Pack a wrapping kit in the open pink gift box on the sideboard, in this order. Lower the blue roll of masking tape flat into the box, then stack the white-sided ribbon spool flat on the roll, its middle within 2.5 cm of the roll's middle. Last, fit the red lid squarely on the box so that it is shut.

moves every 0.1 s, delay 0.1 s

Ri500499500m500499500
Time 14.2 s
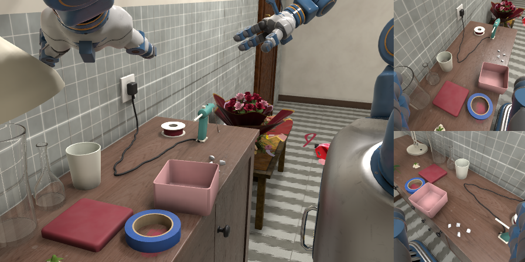C520 R543530497419550469466503594115t500428616i515570617m485570617e624447476 L468518385487549586599502513115t500572616i515429617m485429617e544455336

Rt500502500i500496500m500496500
Ri500480505m500480505
Rt500502500i500480505m500480505
Ri500492504m500492504
Ri500486503m500486503
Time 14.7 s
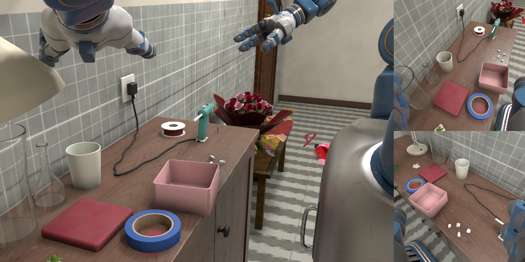C520 R543530497419550469466503594102t500431616i515556622m485556621e624447476 L468518385487549586599502513115t500572616i515429617m485429617e544455336

Ri500485502m500485502
Ri500482501m500482501
Ri500483500m500483500
Ri500484499m500484499
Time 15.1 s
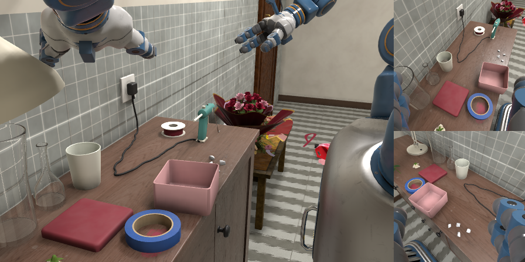C520 R543530497419550469466503594088t500431616i515542624m485542624e624447476 L468518385487549586599502513115t500572616i515429617m485429617e544455336

Ri500486499m500486499
Ri500486498m500486498
Ri500486498m500486498
Ri500487497m500487497
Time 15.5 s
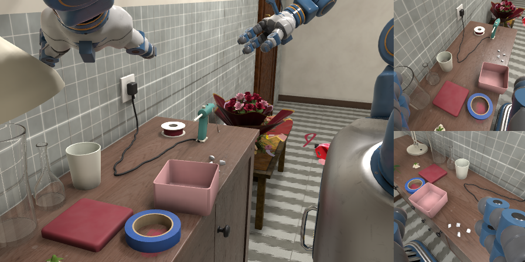C520 R543530497419550469466503594073t500431616i515526623m485526623e624447476 L468518385487549586599502513115t500572616i515429617m485429617e544455336

R496503496499502499500i500487496m500487496
R488508490498504496500i500486495m500486495
R479515483497506493500i500487495m500487495
R471521477496509491500i500487494m500487494
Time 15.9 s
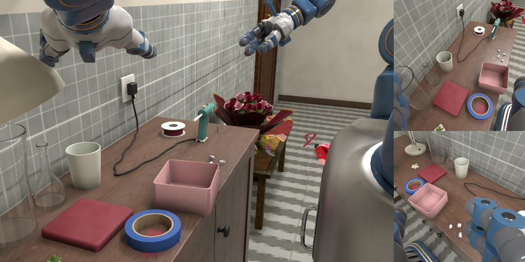C520 R539533494420553472470506595059t500431616i515512619m485512619e622447477 L468518385487549586599502513115t500572616i515429617m485429617e544455336

R467524472495511489500i500487494m500487494
R466525470495512488500i500488493m500488493
R469525469495512489500i500488492m500488492
R472525469495511489500i500489491m500489491
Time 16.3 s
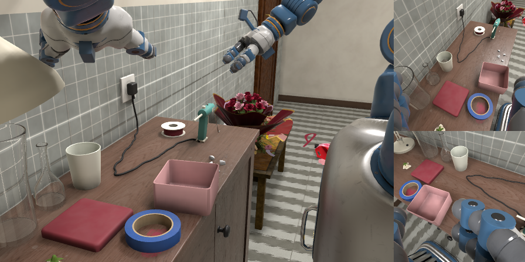C520 R524543482425564480488517598045t500431616i515499613m485499613e611450482 L468518385487549586599502513115t500572616i515429617m485429617e544455336

R475524469495510489500
R478523469496510490500i500495496m500495496
R480523469496509490500
R480524467496510490500
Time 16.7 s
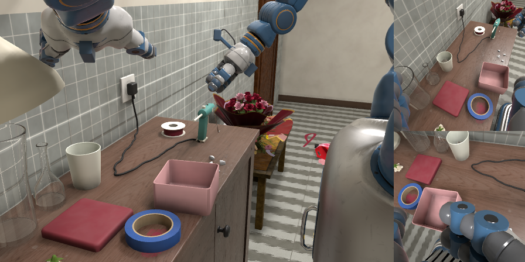C520 R513554469434574485506525597037t500431616i515490606m485490606e593453480 L468518385487549586599502513115t500572616i515429617m485429617e544455336

R480527464495512489500e448503454
R479528462495512488500e450506448
R480528460495512488500e456511450
R481528460495512489500e461516455
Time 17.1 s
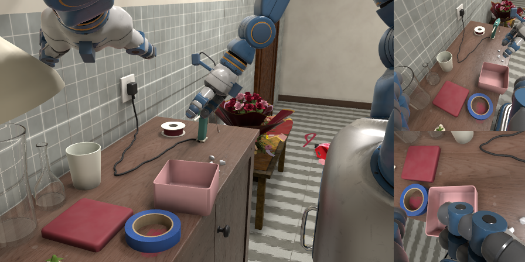C520 R504567453446583489527529592036t500431616i515489605m485489605e571456460 L468518385487549586599502513115t500572616i515429617m485429617e544455336

R481528460495512489500 L501499500
R481528460495511489500
R481528460495511488500
R481529460495511488500e471531487
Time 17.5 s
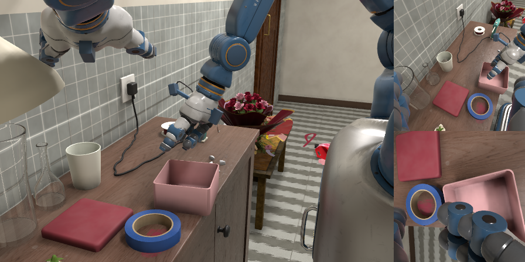C520 R495580435460591491548529583036t500431616i515489605m485489605e557466446 L468518384487549586599502513115t500572616i515429617m485429617e544455336

R482529460495511489500e471535495
R482529462495512490500e472539499
R482530463494511490500e473543501
R484529468495509491500e477543502
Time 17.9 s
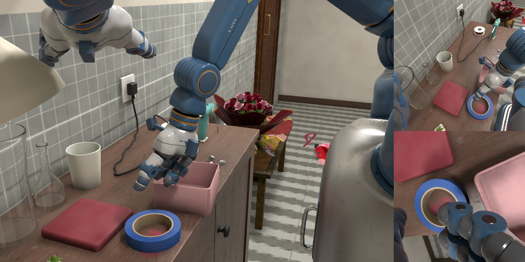C520 R487593418474596490567525570036t500431616i515489605m485489605e544484444 L468518385487549586599502513115t500572616i515429617m485429617e544455336

R488525474496508493500e482539502
R492520483497505495500e488530500
R495516491498503497500e492522500
R498509495e496512502
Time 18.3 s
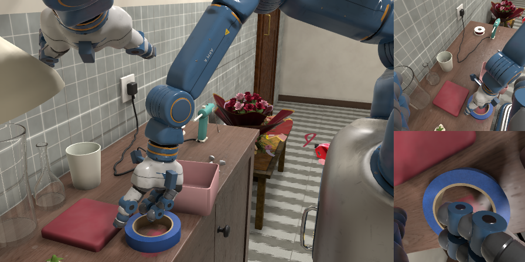C520 R482603408484598487576521562036t500431616i515489605m485489605e538498444 L468518385487549586599502513115t500572616i515429617m485429617e544455336

hold
hold
R501500500
hold
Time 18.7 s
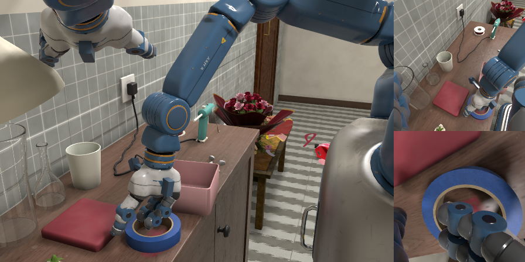C520 R481605407484598487576521561036t500431616i515489605m485489605e538499445 L468518384487549586599502513115t500572616i515429617m485429617e544455336

R500503500
R499510499
R498515498
R497514497
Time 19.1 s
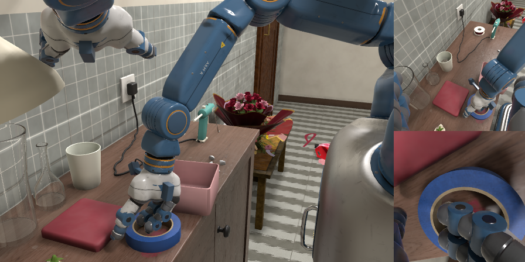C520 R481609407484598487576521561036t500431616i515489605m485489605e537502444 L468518385487549586599502513115t500572616i515429617m485429617e544455336

R497511497
hold
hold
R500499500
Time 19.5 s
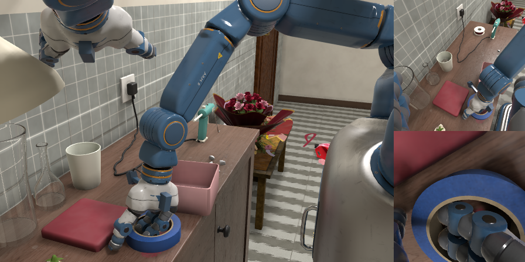C520 R480612406484598487576521561036t500431616i515489605m485489605e536505443 L468518385487549586599502513115t500572616i515429617m485429617e544455336

hold
Rt500507501i500496494m500496494
Rt500520504
Rt500525504
Rt500524502i500498496m500498497
Rt500527499i500497496m500498497
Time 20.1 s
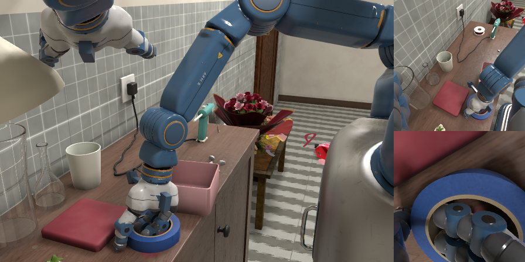C520 R480612406484598487576521561019t500445619i514487602m486487602e536505443 L468518384487549586599502513115t500572616i515429617m485429617e544455336

Rt500529497i502495493m498495493
Rt500528496i503493489m497493490
Rt500528496i504490486m496491487
Rt500528495i504490484m496490483
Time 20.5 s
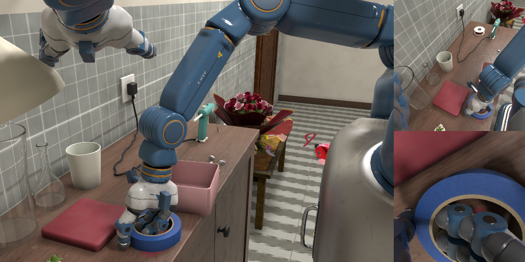C520 R480611406484598487576520561015t500450619i514488602m486488602e536505443 L468518384487549586599502513115t500572616i515429617m485429617e544455336

Ri505490485m495490483
hold
hold
R501492500
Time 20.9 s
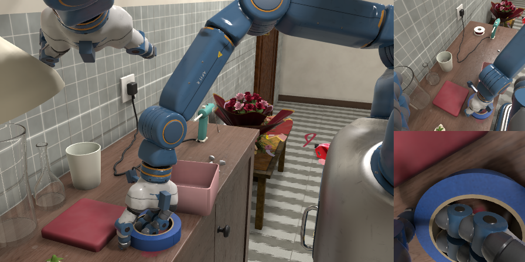C520 R480611406484598487576520562015t500450619i514488602m486488602e536505443 L468518384487549586599502513115t500572616i515429617m485429617e544455336

R501481500
R500468500
R501458501
R503453505
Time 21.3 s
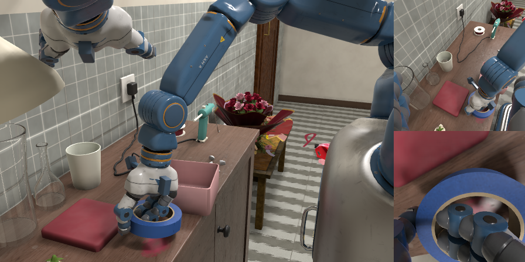C520 R480598406484598487576521561014t500452619i514489603m486489603e539495446 L468518385487549586599502513115t500572616i515429617m485429617e544455336

R506455511500501500500e515466511
R510466522500502500500
R514479529500503500500
R516493535500503499500
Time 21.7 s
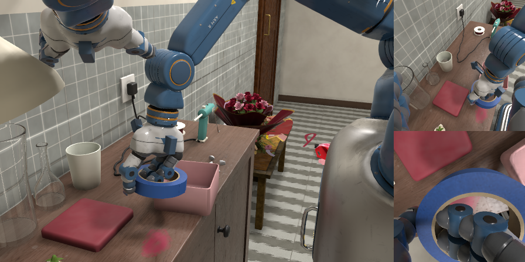C520 R484584415483598487578522559014t500452619i514489603m486489603e546482453 L468518384487549586599502513115t500572616i515429617m485429617e544455336

R517502537500503499500
R517506536500503500500
R517508535501503500500
R516508533501503499500
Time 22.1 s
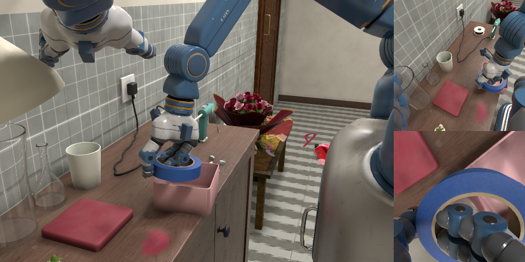C520 R492586431482598488580521556014t500452619i514489603m486489603e550478463 L468518385487549586599502513115t500572616i515429617m485429617e544455336

R513506528500503499500
R510505522
R507504515500501500500e504497505
R504501507
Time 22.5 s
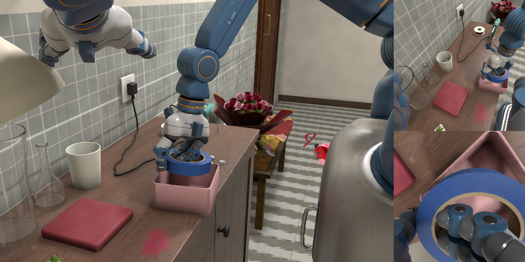C520 R496588441482598489582521553014t500452619i514489603m486489603e553477468 L468518385487549586599502513115t500572616i515429617m485429617e544455336

hold
hold
hold
R500502499502500498500
R499505499503501497500
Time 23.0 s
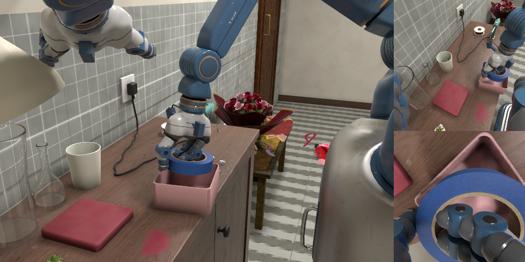C520 R497588441483598489582520553014t500452619i514489603m486489603e552477467 L468518385487549586599502513115t500572616i515429617m485429617e544455336

R499505499503501497500
R500505499503500497500
R501508500
R500512500
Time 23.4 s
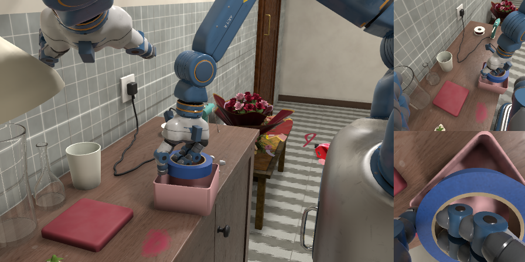C520 R496591441487599494583514553014t500452619i514489603m486489603e550480465 L468518385487549586599502513115t500572616i515429617m485429617e544455336

R501514501
R503514502
R504518502
R502522501
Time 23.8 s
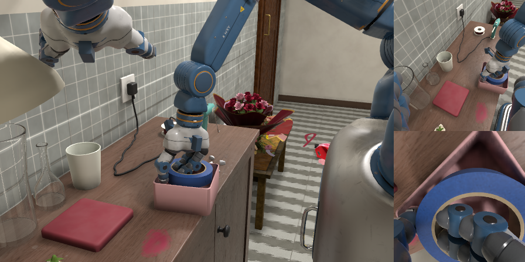C520 R497598441487599494583514553014t500452619i514489603m486489603e547484464 L468518385487549586599502513115t500572616i515429617m485429617e544455336

R501524500
R500521500
R500515500
R501510500
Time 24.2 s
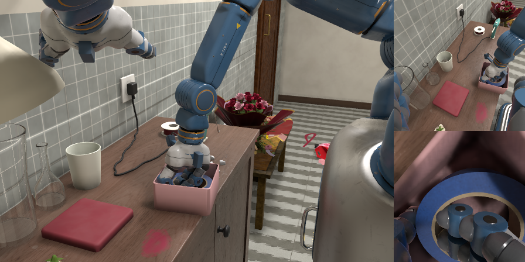C520 R497608441488599494583514553014t500452619i514489603m486489603e543490463 L468518385487549586599502513115t500572616i515429617m485429617e544455336

R501505500
hold
hold
Rt500509500i500504505m500505506
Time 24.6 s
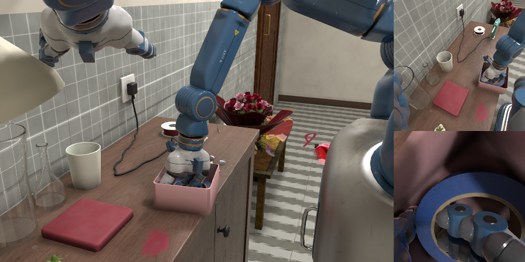C520 R497610441488599494583514553014t500452619i514488603m486488603e543491463 L468518384487549586599502513115t500572616i515429617m485429617e544455336

Rt500490501i500506507m500507508
Ri500508508m500509509
Rt500488500i500509508m500510509
Rt500490499i500504504m500504504
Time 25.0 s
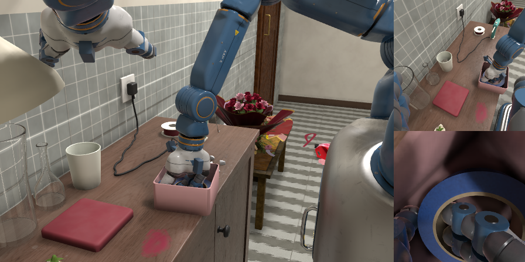C520 R497610442488599494583514553029t500443620i514495610m486496611e543491463 L468518385487549586599502513115t500572616i515429617m485429617e544455336

Rt500497499i500499499m500499499
Rt500504500i500496497m500495496
Rt500506499i500496496m500494495
Rt500505498m500496497
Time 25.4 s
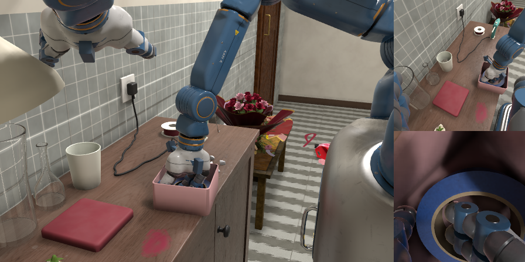C520 R497610442487599494583514553028t500443619i514494610m486494609e543491463 L468518385487549586599502513115t500572616i515429617m485429617e544455336

Rt500498498i501498499m499498499
Rt500494498
Rt500493498
R500499500
R500493500t500496499
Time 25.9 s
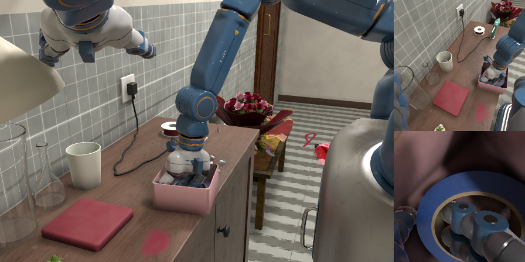C520 R497610442487599494583514553029t500440617i515492609m485492609e543491463 L468518385487549586599502513115t500572616i515429617m485429617e544455336

R500485500
R501478500t500496499
R501472500t500496499
R500466499t500498499e514478505
